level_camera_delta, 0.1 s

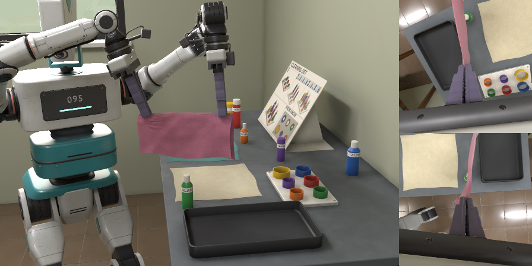R -155 368 1291, 34 94 -3, -9 0 -100, 3. L 54 367 1274, 7 98 -16, 9 15 98, 2. Base. Camera 654, -1 32 95, 100 2 0

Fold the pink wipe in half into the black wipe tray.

R500500500500500500501 L500500500500500500498 B500500452
